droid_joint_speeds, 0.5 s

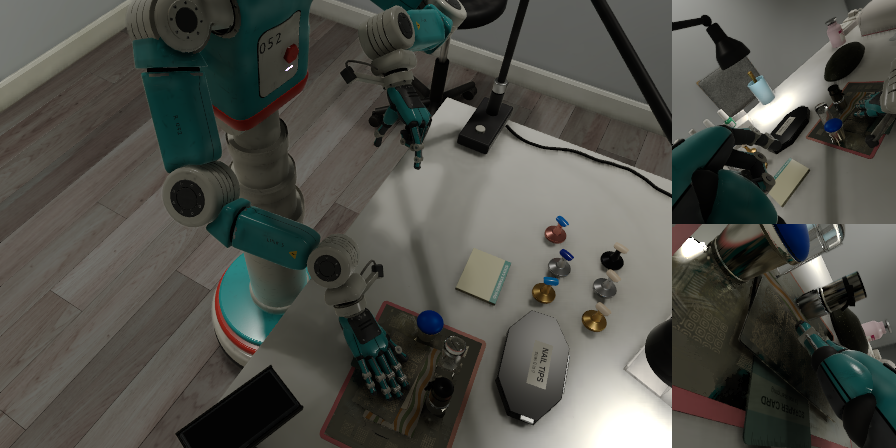R joints 33 27 -31 73 2 -55 41, 445 -226 738, 9 -16 -98, 96 -24 12, 20, tips 37 68 49, 18 95 63, 3 102 67, -11 95 64, -27 82 55. L joints 57 30 -62 132 27 -81 78, 330 -26 920, 9 -43 -90, -97 16 -18, 47, tips 10 7 80, 10 -70 80, 4 -29 49, -7 -26 44, -14 -26 40. Torso joints 316. Camera 611 -501 1469, -39 47 -79, 77 64 0

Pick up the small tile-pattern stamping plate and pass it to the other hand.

[-0.08, 0.04, 0.01, 0.13, -0.02, -0.05, 0.03, 0.71, 0.000, 0.000, 0.000, 0.000, 0.000, 0.000, 0.001, 0.000, -0.002, 0.000, 0.000, 0.000, 0.000, 0.000, 0.000, 0.00, 0.00, 0.00, 0.00, 0.00, 0.00, 0.00, 0.26, 0.000, 0.000, 0.000, 0.000, 0.000, 0.000, 0.000, 0.000, 0.000, 0.000, 0.000, 0.000, 0.000, 0.000, 0.000, 0.000]
